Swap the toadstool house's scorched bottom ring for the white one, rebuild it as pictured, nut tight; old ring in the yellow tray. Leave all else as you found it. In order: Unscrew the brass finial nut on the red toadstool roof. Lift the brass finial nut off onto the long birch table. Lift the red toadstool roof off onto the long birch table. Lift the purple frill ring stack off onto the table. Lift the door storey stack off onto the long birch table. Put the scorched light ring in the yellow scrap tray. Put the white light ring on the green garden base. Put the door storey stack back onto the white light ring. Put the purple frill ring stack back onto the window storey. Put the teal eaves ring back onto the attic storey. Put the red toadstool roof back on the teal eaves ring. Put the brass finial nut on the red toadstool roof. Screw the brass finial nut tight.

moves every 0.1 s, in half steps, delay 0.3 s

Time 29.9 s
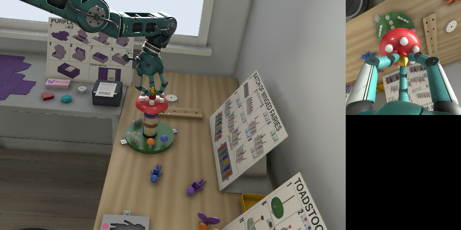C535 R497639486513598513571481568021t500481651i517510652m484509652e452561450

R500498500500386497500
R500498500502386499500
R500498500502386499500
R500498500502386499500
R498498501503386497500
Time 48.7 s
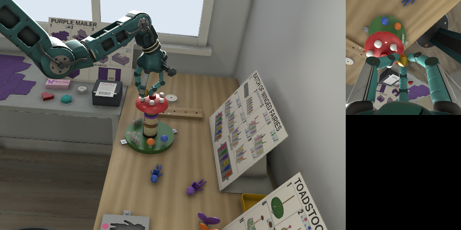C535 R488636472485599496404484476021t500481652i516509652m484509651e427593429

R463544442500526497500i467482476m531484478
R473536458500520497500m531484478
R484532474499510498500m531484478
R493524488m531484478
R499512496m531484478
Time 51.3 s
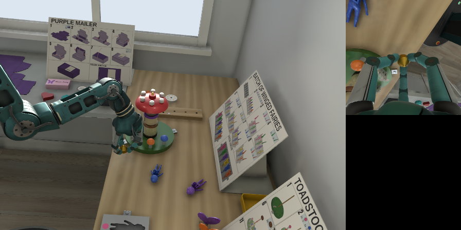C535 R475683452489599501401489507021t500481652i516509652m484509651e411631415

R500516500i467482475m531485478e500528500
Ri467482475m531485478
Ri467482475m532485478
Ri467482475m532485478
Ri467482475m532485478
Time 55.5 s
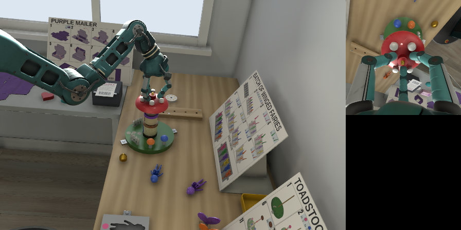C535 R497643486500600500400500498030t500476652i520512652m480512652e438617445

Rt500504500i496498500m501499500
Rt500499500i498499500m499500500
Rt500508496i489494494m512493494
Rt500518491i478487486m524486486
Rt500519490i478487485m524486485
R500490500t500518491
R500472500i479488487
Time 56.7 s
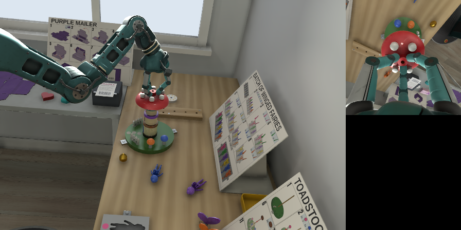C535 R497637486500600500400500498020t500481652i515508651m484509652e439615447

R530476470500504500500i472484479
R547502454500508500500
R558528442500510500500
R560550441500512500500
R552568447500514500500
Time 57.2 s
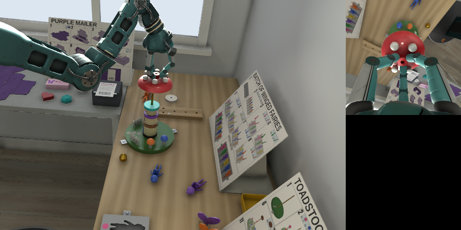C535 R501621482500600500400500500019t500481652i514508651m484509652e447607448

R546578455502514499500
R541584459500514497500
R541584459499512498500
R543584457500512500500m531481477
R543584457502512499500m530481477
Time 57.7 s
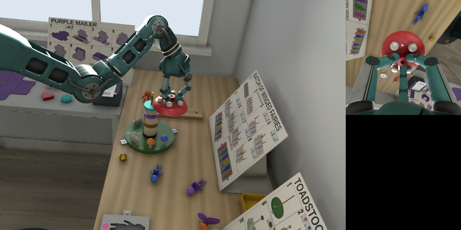C535 R515637467499600500401499512019t500481652i514508651m484509652e449612437

R541584459500514497500m530481477
R535586464500512497500m530481477
R527592473500508497500m530481477
R516590485i472484480m530481477
R506574495m530480477
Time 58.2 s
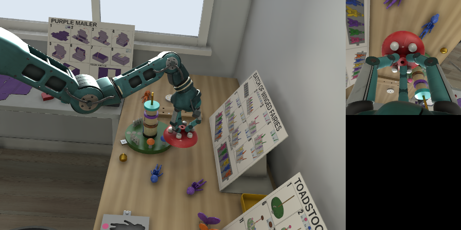C535 R526661456499600500403499523019t500481652i514508651m484509652e451614431

R501552502m530480477
R500534503m530480477
R498518501m530480477
R498506501m530480477
R500500500500500500500m530480477
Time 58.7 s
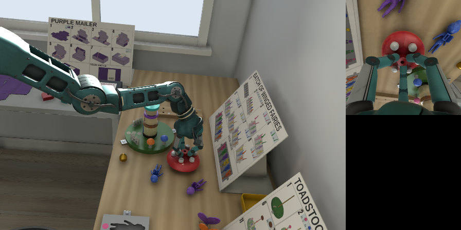C535 R529681453500600500403500526019t500481652i514508651m484509652e453612430

Rm530480477
Rm530480477
R500500500t500514493i484491490m518488489
R500500500500502500500t500501499i498499499m502499499
Rt500499500i501500500m499500500
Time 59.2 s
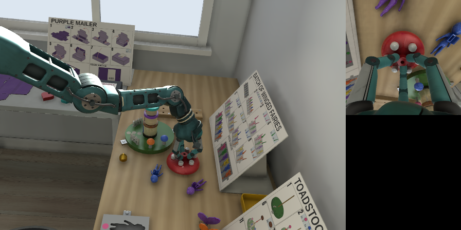C535 R529683453500600500403500526019t500481652i514508651m484509652e453612430

R500498500500498500500t500499500i501500500m499501500
R500492500t500499500i501500500m499501500
R497478500t500498500i501501500m499501500
R493458504t500492500i509505500m493504500
R486436514500502500500t500486500i514508500m488507500
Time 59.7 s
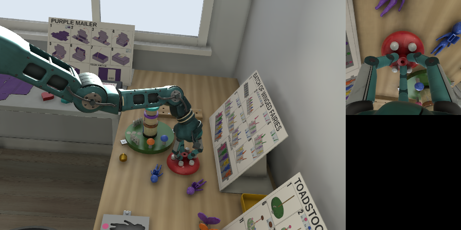C535 R530683453500600500403500525025t500478652i516509652m482511653e454612430

R473422527500504500500t500483500i517510500m485509500
R456424541498506501500t500486500i514508500m487508500
R445426553498506501500
R443428557500506503500t500497500
R443430557500506503500
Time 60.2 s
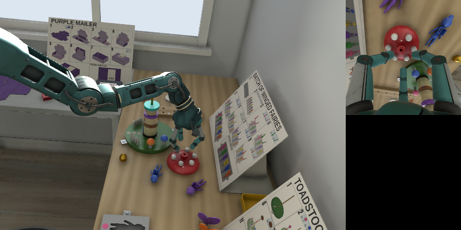C535 R525668457501600500404501527057t500462652i531518652m468518653e449616432

R443428557498506501500
R442428558498506501500
R442428558500506503500
R446432554501508502500
R451444548
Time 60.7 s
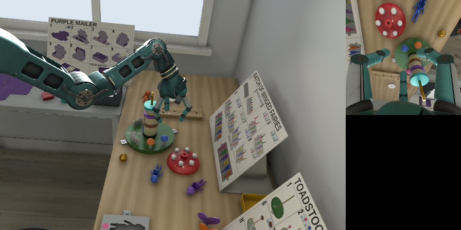C535 R512650471501600500405501532070t500457652i537522652m463522653e444615440

R464466538498504501500
R476500525
R487538513
R495574504
R498592501
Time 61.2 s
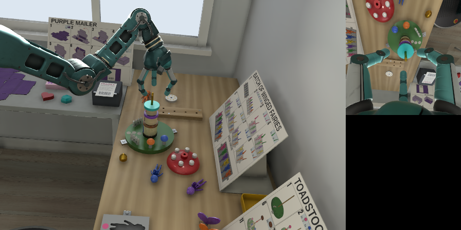C535 R498635485501600500407501537070t500457652i537522652m463522653e441610451

R500594500
R500582500
R500562500
R500540500
hold
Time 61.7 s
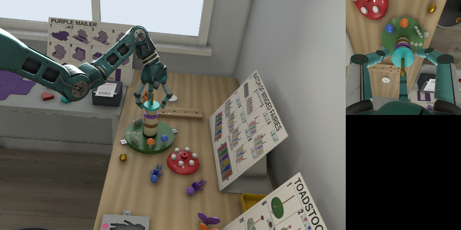C535 R497655486500600499407500537070t500457652i537522652m463522653e436617447

hold
hold
R499500498
Rt500504500i496498500m504497500
hold
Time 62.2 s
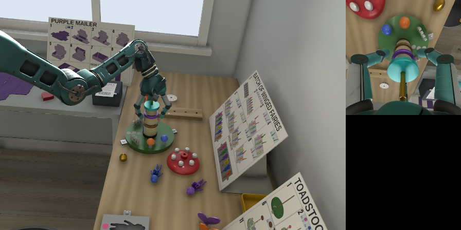C535 R497662486500600500407500537070t500457652i537522652m463522653e435618446

Rt500504500i496498500m504497500
Rt500504500i496498500m505497500
Rt500504500i496498500m505497500
Rt500504500i496498500m505497500
Rt500504500i496498500m505497500
Rt500499500i496498500m500500499
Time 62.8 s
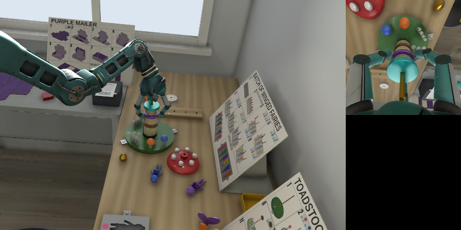C535 R497662486500600500407500537058t500462652i532519652m468518653e435618446

Rt500502499m504497498
Rt500509497i490494496m513493495
Rt500516495i483490493m520488492
Rt500517495i480489492m522487491
R500490500i481489492
R502474499
R502446499
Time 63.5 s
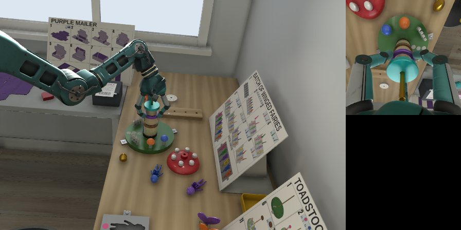C535 R496662486500600500407500537050t500465652i528516652m472516652e435618446

R502416499
R502396499
R500388500
R499400496
R498430488
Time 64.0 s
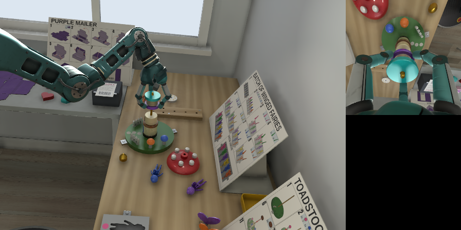C535 R497646486500600500407500537050t500465652i528516652m472516652e438614449

R495468475
R489504458
R483532441
R480548428
R479556421m520487492
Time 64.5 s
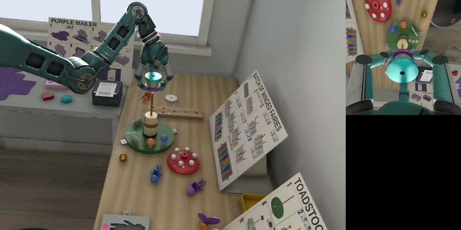C535 R496631482500600500407500537050t500465652i528516652m472516652e441610451

R480558418
R478558420m520487492
R478560420m520487492
R477560418m520487491
R477558418m520487491
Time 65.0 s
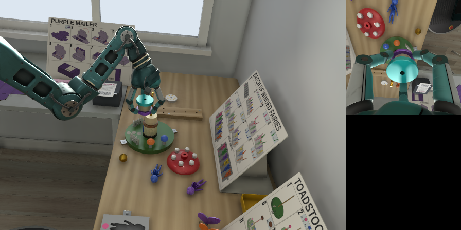C535 R490646460500600500407500537050t500465652i528516652m472516652e431627433

R478558420500502500500m520487491
R480558418m520487491
R478560420i482488492m520487491
R478560422i482488492m520486492
R481564433i482488492m520486492
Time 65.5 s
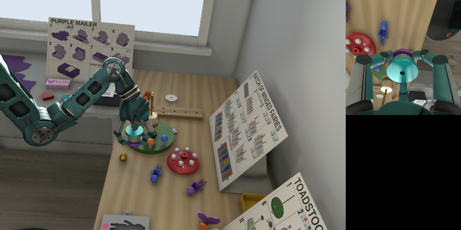C535 R483663438500600500408500538050t500465652i528516652m472516652e417637416

R488574450i482488492m520486491
R492578471i482488492m520486491
R495570488i482488492m520486491
R500556497i482488492m520486491
R500538500i482488492m520486491
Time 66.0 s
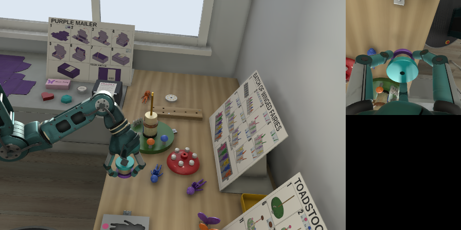C535 R479681423499600500408499538050t500465652i528516652m472516652e404641407

R500520500i482488492m519486491
R498508501i482488492m519486491
Ri482488492m519486491
R500500500i482488492m519486491
Ri482488492m519486492
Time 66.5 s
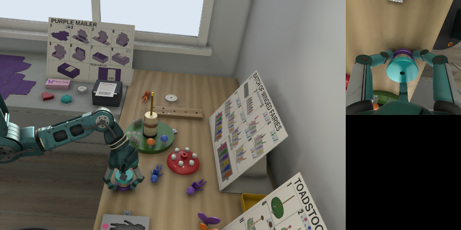C535 R479691423500600500408500538050t500465652i528516652m472516652e401641406

Ri482488492m519486492
Rt500514496i485490494m515488494
Rt500505499i494496498m506495498
Rt500499500i501500500m499500500
Rt500499500
R501500502500498500500t500499500i501501500m499501500
R500488500t500498500i502501500m498501500
R500470500500500500500t500495500i505503500m495503500
R500446500t500490500i509505500m490506500
R500430503t500493500i508505500
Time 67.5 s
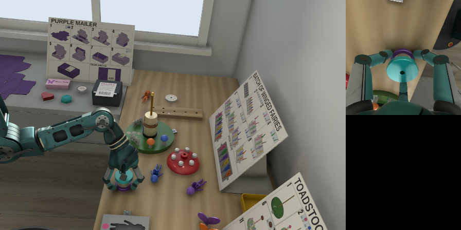C535 R479691423500600500407500537054t500463652i530517652m470517652e401641406

R500428513
R500436526500502500500
R501452543503508495500
R501470561507516486500
R502476581509522482500
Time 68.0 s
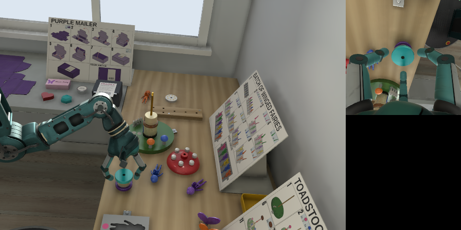C535 R479675424501600500407500538075t500454652i539523652m460523653e406640408

R502474600510522481500
R502472607510522481500
R502474610510524481500
R504474608510524481500
R504474606510522481500
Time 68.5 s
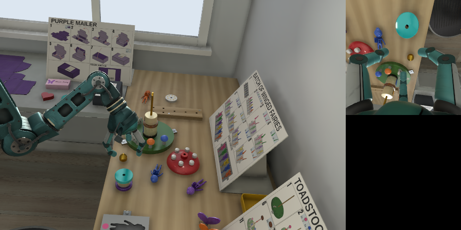C535 R480666445515599506416510553075t500454652i540523652m460523652e410639416

R509478593510518484500
R518484581509514485500
R538496572505510491500
R555508564
R550528545
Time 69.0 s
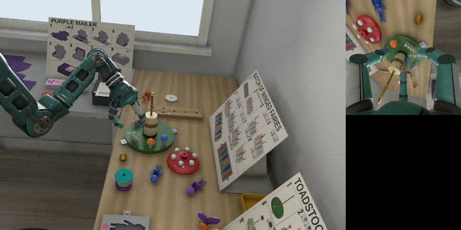C535 R483659472534594509430518570075t500454652i540523652m460523652e415634432

R530550524
R512568508
R504576502
R499566498
R499546498
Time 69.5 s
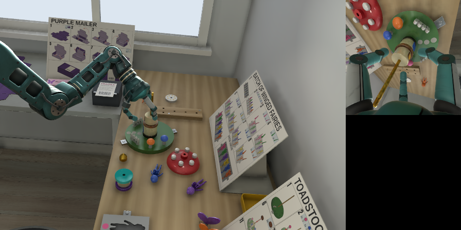C535 R493667485536593509433519572076t500454652i540523652m460523652e422628440

R500524500
hold
R500500500
hold
Rt500502500i498499500m502499500
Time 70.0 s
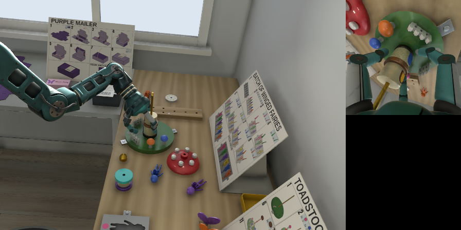C535 R493679485536593509433519572076t500454652i540523652m460523652e421629439

Rt500505500i496498500m504497500
hold
Rt500505500i496498500m504497500
Rt500505500i496498500m504497500
Rt500505500i496498500m504497500
Rt500499500i496498500m505497500
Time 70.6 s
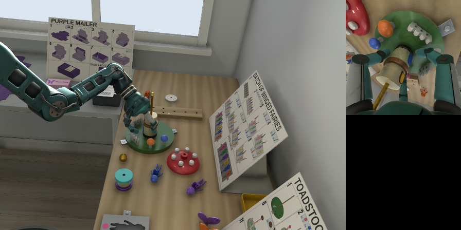C535 R493679485536593509433519572067t500458652i536521652m463521653e421629439

Rt500499500i496498500m500500499
Ri496498501
Ri496498500m499500500
Ri496498500
Ri495497500
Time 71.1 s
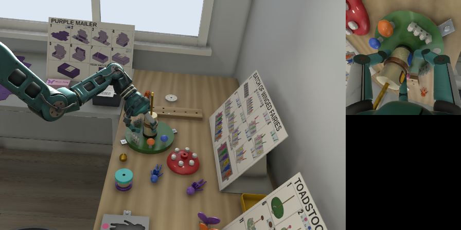C535 R493679485536593509433519572060t500460653i530518652m466520652e421629439

hold
Ri496497500
Ri495497500
Ri495497500
Ri495497500
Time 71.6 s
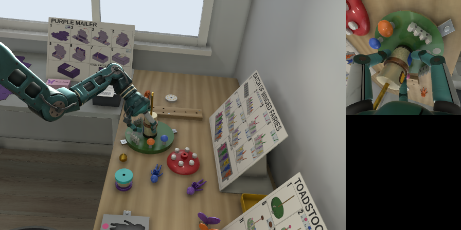C535 R493679485536593509433519572055t500460653i524514653m465520653e421629439

Ri495497500
Rt500505499i495497498m505497499
Rt500514496i485491491m517490494
Rt500523492i475486483m528484488
Rt500524491i473484481m530483486
R502496499i474485483
